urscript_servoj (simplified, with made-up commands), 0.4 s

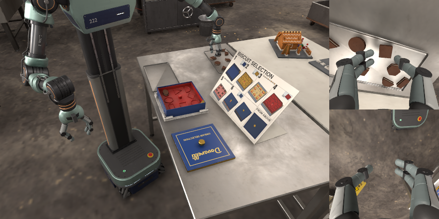R joints -1 27 112 28 -110 -79, 401 -339 154, 0 0 -100, 0 100 0, 50, tips 0 -34 145, 12 33 146, -12 33 146. L joints -40 69 47 108 -49 -70, 132 758 54, 0 -1 -100, -97 22 -1, 45, tips 0 31 145, 12 -30 146, -12 -31 146. Torso joints 906. Base. Camera 1137 -426 822, -62 44 -65, 60 80 -4
right: servoj([-0.0088, 0.4667, 1.9633, 0.4974, -1.9123, -1.3867])
right: rq_move(155)
right: set_thumb([0.000, -0.034, 0.145])
right: set_index([0.012, 0.033, 0.146])
right: set_middle([-0.012, 0.033, 0.146])
left: servoj([-0.6898, 1.2091, 0.8232, 1.8925, -0.8616, -1.2263])
left: rq_move(165)
left: set_thumb([0.000, 0.031, 0.145])
left: set_index([0.012, -0.030, 0.146])
left: set_middle([-0.012, -0.031, 0.146])
set_torso([0.906])
set_base([0.000, 0.000, 0.0000])

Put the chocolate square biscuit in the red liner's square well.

right: servoj([-0.0093, 0.4667, 1.9642, 0.4970, -1.9123, -1.3864])
left: servoj([-0.6666, 1.1921, 0.7990, 1.8750, -0.8709, -1.2496])
left: set_index([0.012, -0.031, 0.146])
set_base([0.000, 0.000, 0.0002])
